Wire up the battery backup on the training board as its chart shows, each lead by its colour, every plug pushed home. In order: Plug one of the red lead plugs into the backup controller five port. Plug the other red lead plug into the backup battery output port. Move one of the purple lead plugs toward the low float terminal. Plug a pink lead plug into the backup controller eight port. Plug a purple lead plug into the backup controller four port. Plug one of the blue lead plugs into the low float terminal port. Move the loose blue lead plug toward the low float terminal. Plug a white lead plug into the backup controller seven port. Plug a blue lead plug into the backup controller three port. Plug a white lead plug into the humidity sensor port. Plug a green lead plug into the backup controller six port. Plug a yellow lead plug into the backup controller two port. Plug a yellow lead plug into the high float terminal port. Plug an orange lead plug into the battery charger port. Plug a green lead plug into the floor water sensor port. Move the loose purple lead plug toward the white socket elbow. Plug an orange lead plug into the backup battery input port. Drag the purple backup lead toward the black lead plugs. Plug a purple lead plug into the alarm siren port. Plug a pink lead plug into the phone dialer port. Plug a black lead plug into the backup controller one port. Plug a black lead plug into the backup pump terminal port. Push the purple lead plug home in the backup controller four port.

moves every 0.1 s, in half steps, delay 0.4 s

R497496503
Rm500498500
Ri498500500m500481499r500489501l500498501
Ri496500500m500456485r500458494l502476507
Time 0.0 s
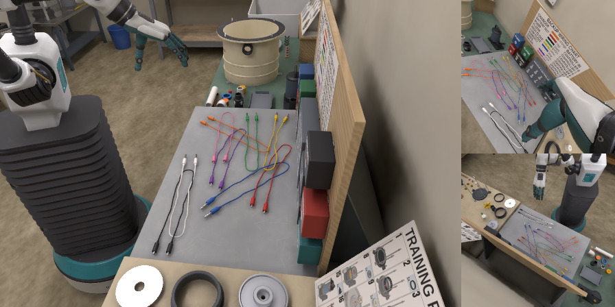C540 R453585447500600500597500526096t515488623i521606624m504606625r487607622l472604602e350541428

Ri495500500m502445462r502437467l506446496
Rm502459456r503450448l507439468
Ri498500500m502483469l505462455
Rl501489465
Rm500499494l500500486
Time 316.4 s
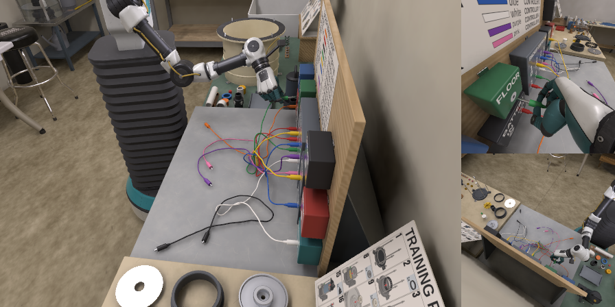C540 R544656511553585492485500401002t518534606i520557608m507545561r490544555l478543550e447642553

R507496501502508515500r500500501
R506494500
R506494500
R504496501
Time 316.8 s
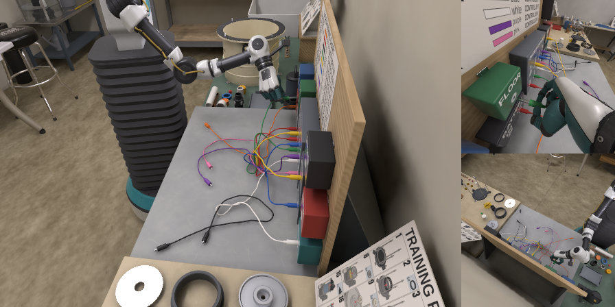C540 R545656511546588490480500402002t518534606i520557608m507545563r490544555l478542550e451640554

R507496501
R507496501
R508496499
R507496501
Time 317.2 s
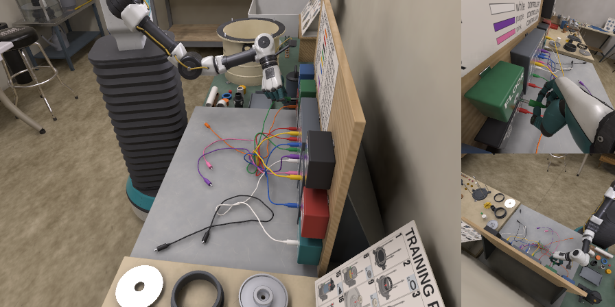C540 R546657511541591490478499403002t518534606i520557608m507545563r490544556l478542551e456636555

R506496500
hold
R497496503t502511494i501489493
Rt502512494i501488493
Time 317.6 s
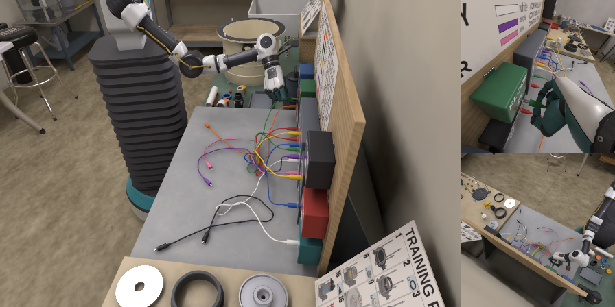C540 R548657510541591490477500403002t518534606i520557608m507545563r490544556l478542551e457634556

hold
hold
R499494502
hold
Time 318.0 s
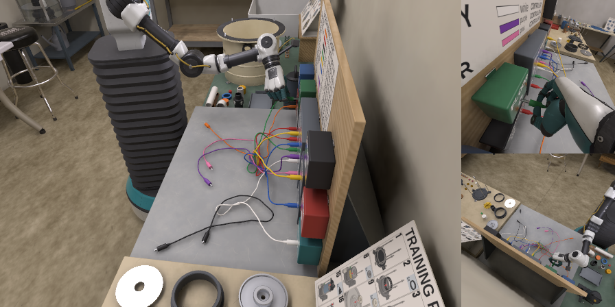C540 R549657510541591490478500403002t518534606i519557608m507545563r490544556l478542551e458634556

Rt502514492i500486491
R502492504t502516491i500484489
R502490504t502515492i501485491
R505492504t502512494i502489494r500500499
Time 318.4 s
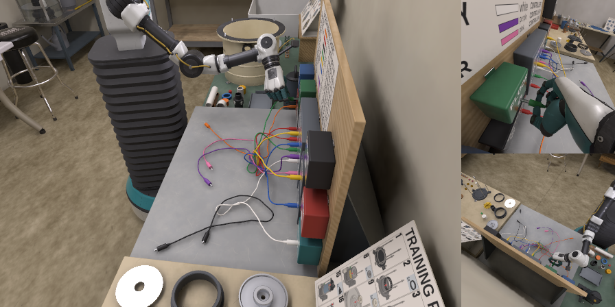C540 R548657510541591490477500403002t519534606i522557608m507545563r490544556l478542551e458634556

R509494502t502510495i502490495
R514494502t502512494i502488494
R519494503t503514493i503486492
R520496504t502516491i501484489
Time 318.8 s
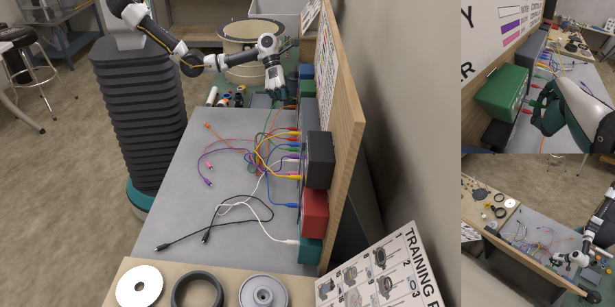C540 R549656511541591490478499403001t518534606i519557607m507545563r490544556l478542551e458634556

R520494504t503518490i501482487
R521494503t505520489i504481487
R526494501
R528494501t504519488
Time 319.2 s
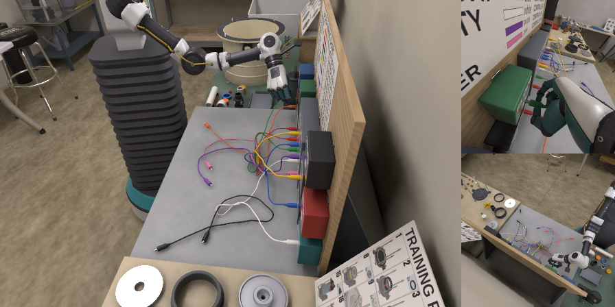C540 R551656510541591490477499403001t517535606i519557608m507545563r490543555l478542551e460631556

R527494502
R520494504
hold
hold
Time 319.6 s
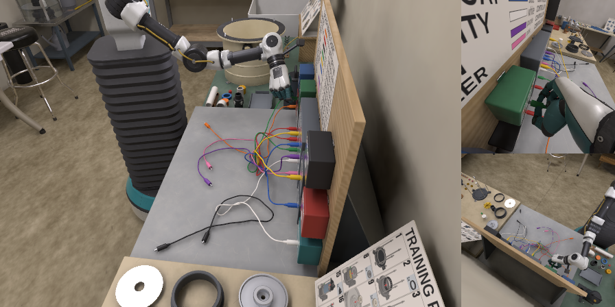C540 R554656510541591490477499403001t516535606i519557608m507545563r490543555l478542551e462629557

R505494504t504513493i503485491
R497494503500500500500t501504498i501495498
R496492505t500499500i500501500
R496492505t500496500i500503500
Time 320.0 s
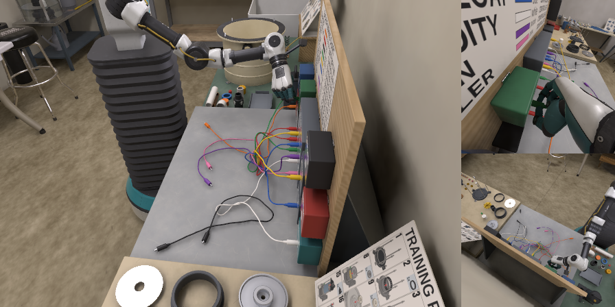C540 R555656510541591490477499403001t514536605i519557608m507545563r490543555l478542551e464627557

R493492505t500494500i500505499r500500501
R483490504t500484501i498518498m500499505r500499502l500499501
R469474502500502500500t498483506i496526504m500499506r500498506l500498505
R453462493500508500500t499485506i497517505m500500506r500499504l500499504
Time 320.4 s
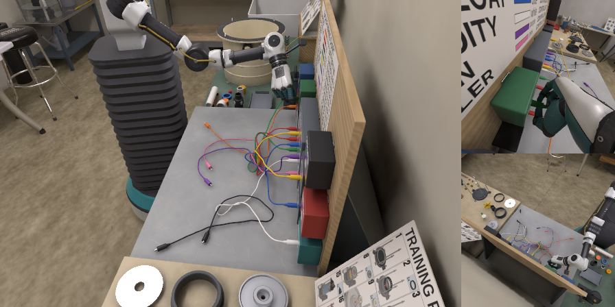C540 R555656510541591490477499403003t514535606i518560609m507545563r490543555l478542551e463628557

R431472463503518500500t501491505i499506504m499500506r500498506l501499506
R419496429504526501500t501496502m499499505r500499505
R423524403503528503500t501498501m500499504l501499504
R435540392503528503500i500499500r500500502
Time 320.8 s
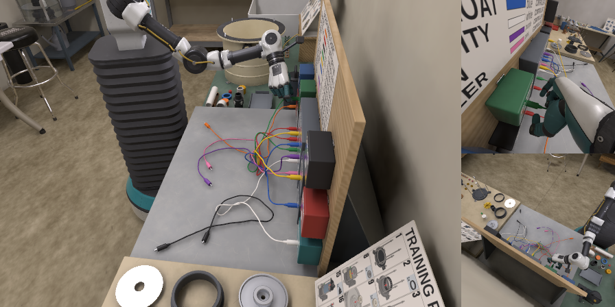C540 R551652510541591489476500403030t513518609i515582611m507544568r490542559l478540554e462630556

R435546389500530503500t501500500m500500501r500500501
R429538393499532502500
R413530405497530500500
R398524416496528499500
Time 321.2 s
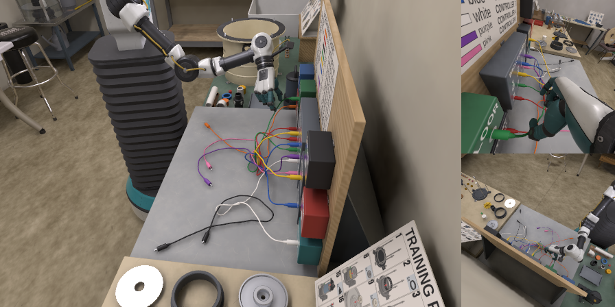C540 R536654495538591485460501408036t514511613i515583613m506543573r490541565l479539559e455634546

R385520428495526496500
R377518440494524495500
R372520454492522493500
R370524466492520493500
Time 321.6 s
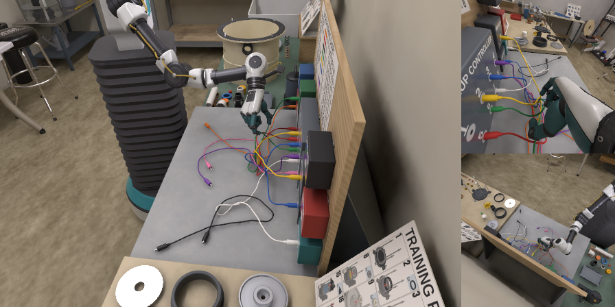C540 R521662473534591477441501419036t515512613i515582613m506543574r490541566l479539560e447634533

R374530474492518493500
R380538479494516495500
R393552486494514495500
R406562489494512495500
